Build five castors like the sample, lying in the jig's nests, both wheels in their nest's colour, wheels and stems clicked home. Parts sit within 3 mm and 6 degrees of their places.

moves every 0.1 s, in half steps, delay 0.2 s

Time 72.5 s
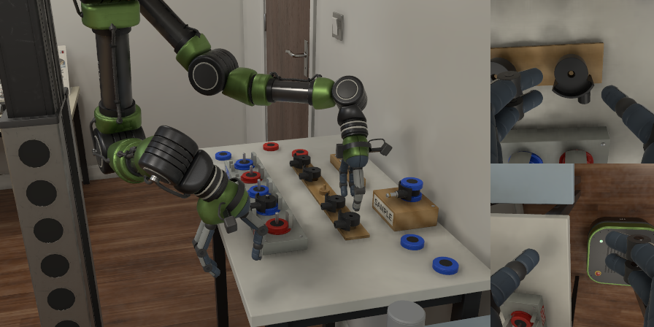C523 R491634464513599504405513472062t500460646i512539647m488539647e430605531 L558646544500600500506500400055t500537645i512465646m488465647e478581595

L498542502
L498524502
hold
hold
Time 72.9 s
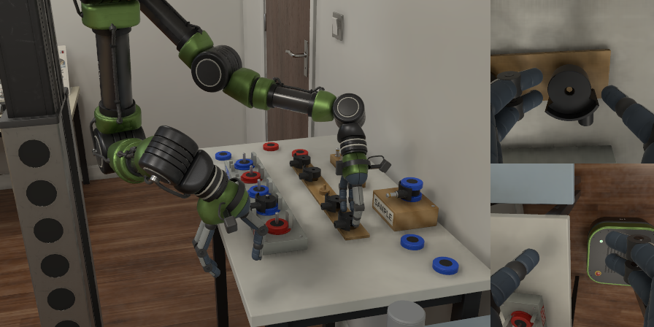C523 R491634464513599504405513472062t500460646i512539647m488539647e430605531 L558656544500600500506500400055t500537645i512465646m488465647e480578594

hold
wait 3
L496496502
hold
hold
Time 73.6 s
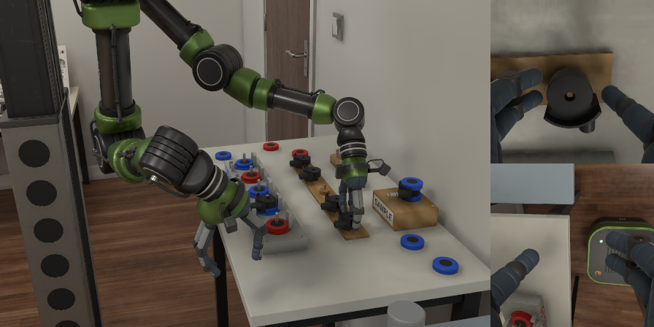C523 R491634464513599504405513472062t500460646i512539647m488539647e430605531 L558658544500600500506500400055t500537645i512465646m488465647e481578594

hold
Lt500496500i500504500m500504500
Lt500489500i500511500m500511500
Lt500491499i500507499m500508499
Lt500498500i500502500m500502500
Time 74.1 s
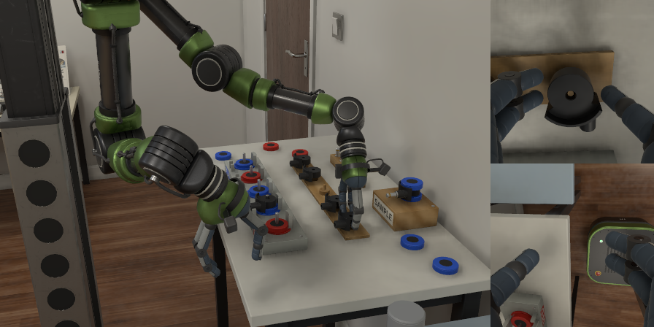C523 R491634464513599504405513472062t500460646i512539647m488539647e430605531 L558657544500600500506500400052t500535645i512466647m488466647e480578594

Lt500498500i500502500m500502500
Lt500484495i500513497m500513497
Lt500498500i500503500m500503500
Lt500495499i500505499m500505499
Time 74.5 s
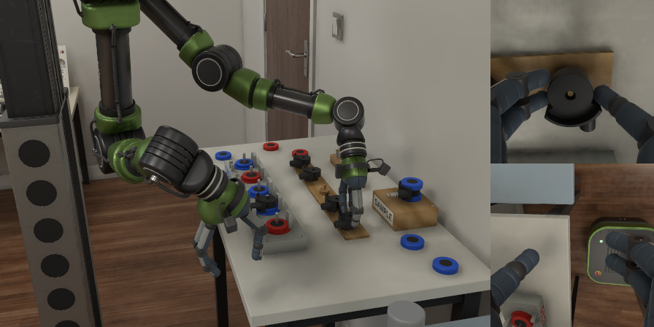C523 R491634464513599504405513472062t500460646i512539647m488539647e430605531 L558657544500600500506500400039t500528645i512472646m488472647e480578594

Lt500486496i500512497m500513497
Lt500478492i500517495m500518495
L498496500t500480493i500515496m500516495
L496478502i500515496
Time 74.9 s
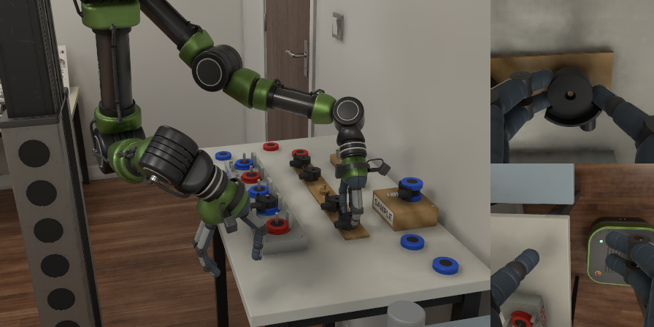C523 R491634464513599504405513472062t500460646i512539647m488539647e430605531 L558657544500600500506500400033t500525644i512475646m488475646e480578594

L496458501t500484495i500514496m500514496
L486436500t500485496i500513497m500513497
L469426496t500486496i500512497m500512497
L434428488t500487496i500511497
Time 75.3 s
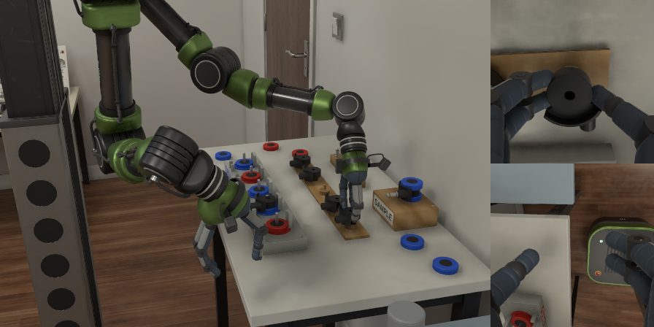C523 R491634464513599504405513472062t500460646i512539647m488539647e430605531 L558653544500600500506500400032t500524644i512475646m488475646e479580594

L399442481t500488497m500511497
L372460474t500489497i500510497m500510497
L359476472
L357488472t500490497i500509498m500509497
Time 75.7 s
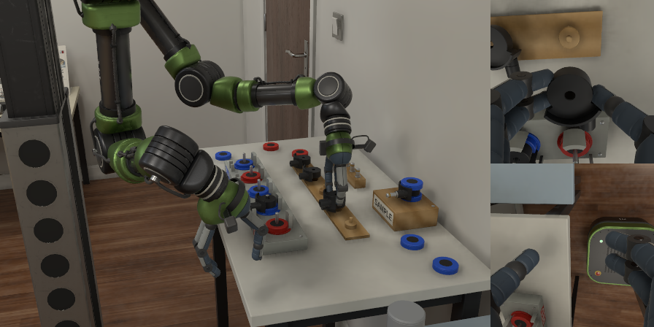C523 R491634464513599504405513472062t500460646i512539647m488539647e430605531 L546641541501600500506500400033t500525644i512475646m488475647e469588596

L366494475i500508498
L393500479m500509498
L424502486i500509498
L457502491
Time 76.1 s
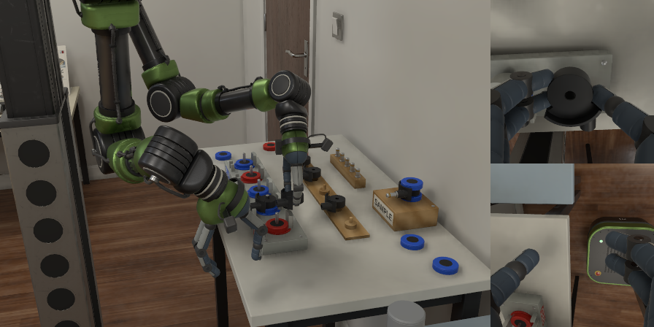C523 R491634464513599504405513472062t500460646i512539647m488539647e430605531 L521639536501600500506500400033t500525645i512475646m488475646e450599600

hold
hold
hold
L498512502500502502500
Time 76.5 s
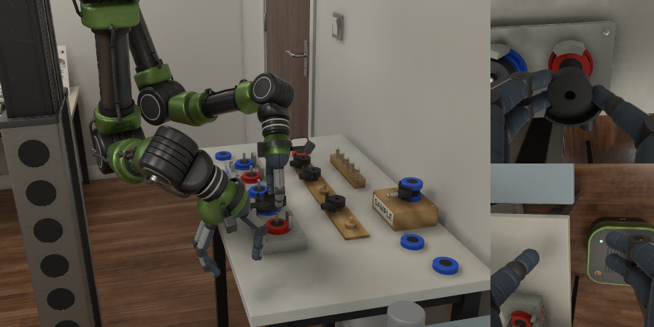C523 R491634464513599504405513472062t500460646i512539647m488539647e430605531 L514639535501600500506500400033t500525645i512475646m488475647e444602601

L498524500501504504500
L498530500
L498528500
L498528502
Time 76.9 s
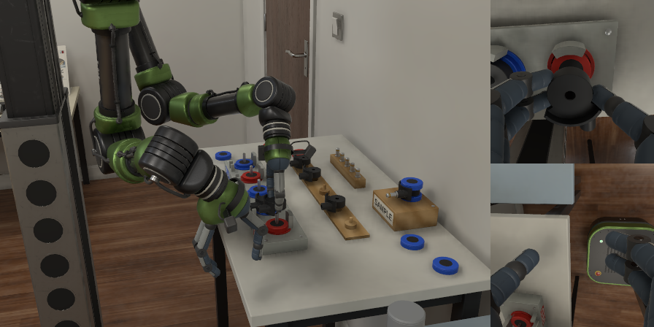C523 R491634464513599504405513472062t500460646i512539647m488539647e430605531 L514642535499600500504500400033t500525645i512475646m488475647e444602601

L496530502
L496532502
L498532500
L498522500
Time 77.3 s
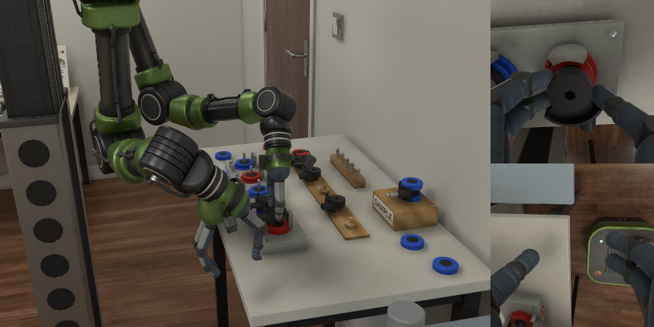C523 R491634464513599504405513472062t500460646i512539647m488539647e430605531 L514648535498600500504500400033t500525645i512475646m488475647e444602602

Lt500491498i500508498m500509498
hold
hold
Lt500493498i500506498m500506498
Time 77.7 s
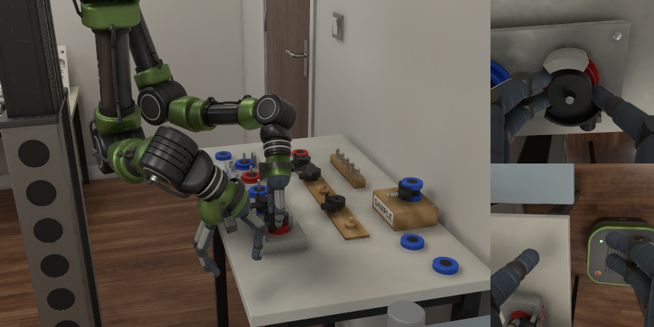C523 R491634464513599504405513472062t500460646i512539647m488539647e430605531 L514652535498600500504500400033t500525645i512475646m488475647e444602602

L498496502t500498500i500502500m500502500
L498494502t500501500i500499500m500499500
L498490502t500502500i500498500m500498500
L498476502t500503500i500496500m500497500
L501462504t500504500i500496500m500496500
L518454518t500509500i500492500m500491500
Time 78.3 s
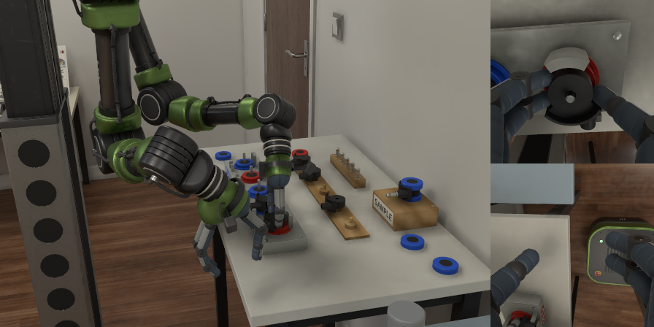C523 R491634464513599504405513472062t500460646i512539647m488539647e430605531 L514651535499600500504500400036t500527645i512474646m488474647e444602602

L539458537i500493500
L570472562500498498500
L593486581
L607498593
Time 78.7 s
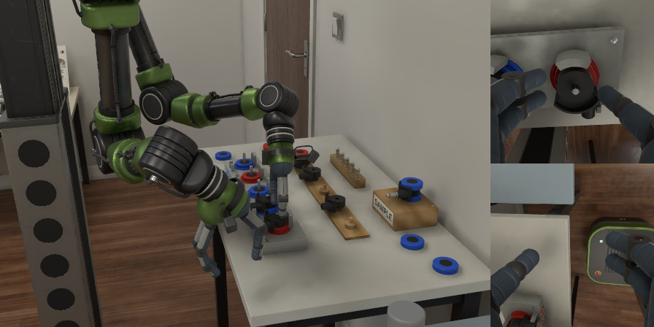C523 R491634464513599504405514472062t500460646i512539647m488539647e430605531 L517644537499600500504500400051t500534645i512467646m488467647e446601602

L611502597
L609504595
L602504590500498498500
L582502574
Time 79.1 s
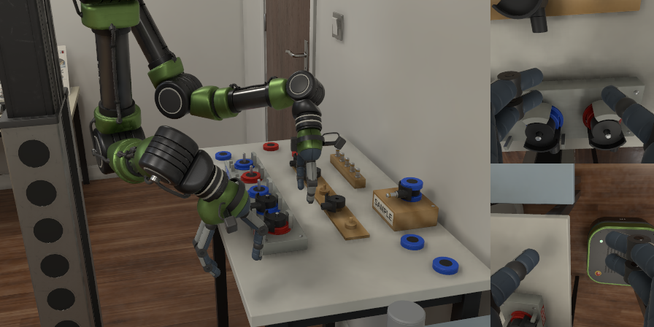C523 R491634464513599504405513472062t500460646i512539647m488539647e430605531 L533643550499600500505500400055t500536645i512465646m488464647e456597604

L557502553
L530500528
hold
hold
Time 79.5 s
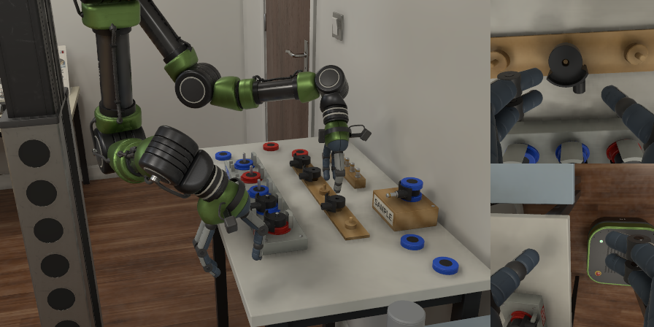C523 R491634464513599504405513472062t500460646i512539647m488539647e430605531 L552644566499600500506500400055t500536645i512465646m488464647e468592607

hold
hold
L498516500
L498532500
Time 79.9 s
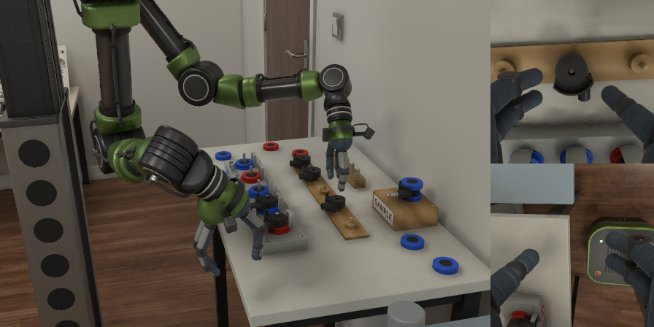C523 R491634464513599504405514472062t500460646i512539647m488539647e430605531 L554644567500600500506500400055t500536645i512465646m488464647e469591607

L496550501
L496558501
L496554501
L498542500
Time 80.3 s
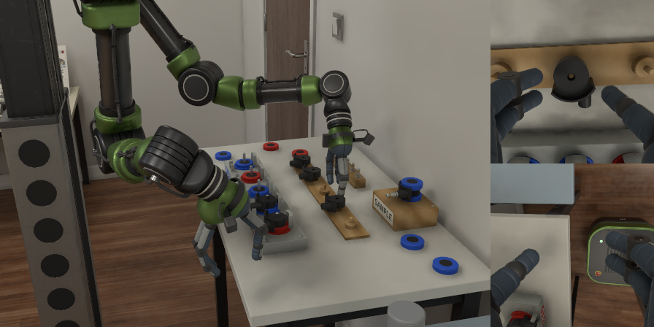C523 R491634464513599504405513472062t500460646i512539647m488539647e430605531 L554649567500600500506500400055t500536645i512465646m488464647e469591607

L498522502
hold
L498500502
hold
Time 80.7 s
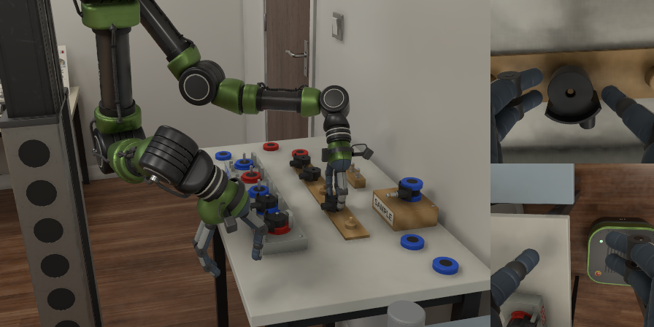C523 R491634464513599504405513472062t500460646i512539647m488539647e430605531 L553657567500600500506500400055t500536645i512465646m488464647e470591607

hold
Lt500492500i500508500m500509500
Lt500497500i500503500m500503500
Lt500484497i500512498m500513498
Lt500496500i500505500m500506499
Lt500496501m500505500
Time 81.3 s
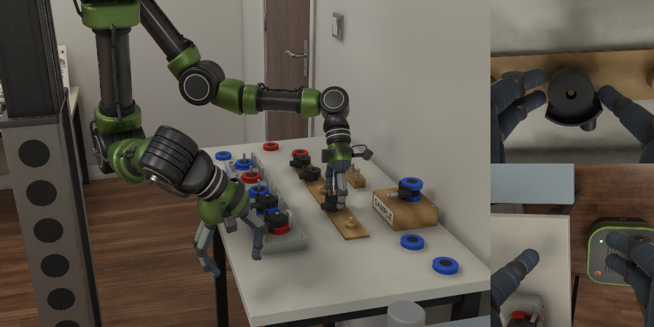C523 R491634464513599504405513472062t500460646i512539647m488539647e430605531 L553658567500600500506500400046t500532645i512469647m488469647e469591607

Lt500496500i500503500m500504500
Lt500480493i500514496m500514496
Lt500469486i500523492m500523492
L498488500t500475489i500519494m500520493
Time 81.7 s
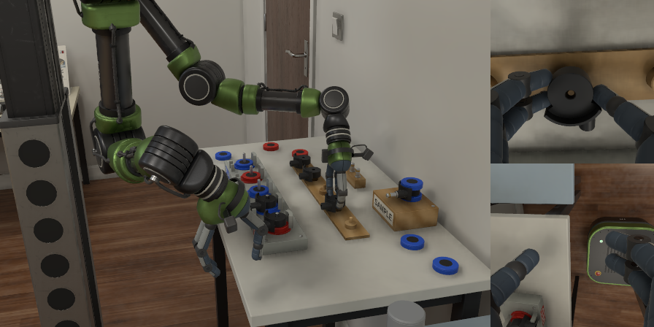C523 R491634464513599504405513472062t500460646i512539647m488539647e430605531 L553657567500600500506500400036t500527645i512474646m488474646e469591607

L498466502t500478491m500519494
L489442505t500481493i500517495m500517495
L473426510t500483495i500516496m500516496
L441426516t500484495i500514496m500515496
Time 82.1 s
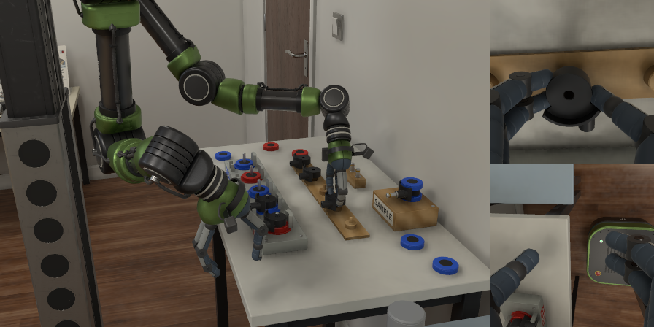C523 R491634464513599504405513472062t500460646i512539647m488539647e430605531 L554655567500600500506500400031t500523644i512475646m488475646e469591607

L403438527t500485495m500514496
L370458537t500486496i500512497m500513497
L350476543t500487496m500512497
L348488544i500511498m500511497
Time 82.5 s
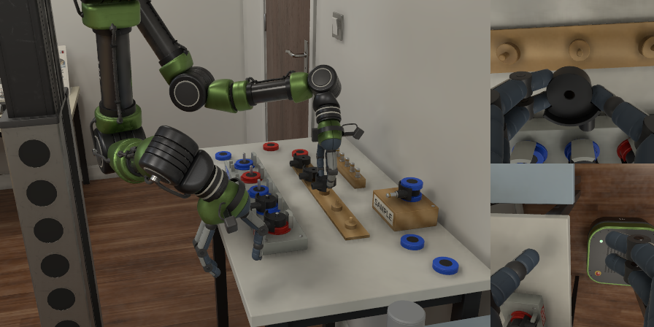C523 R491634464513599504405513472062t500460646i512539647m488539647e430605531 L545643570500600500506500400032t500524644i512475646m488475646e460596609

L350494543t500488497i500510498
L370496537t500489497m500510497
L397498529
L434500519t500490497i500509497m500509497
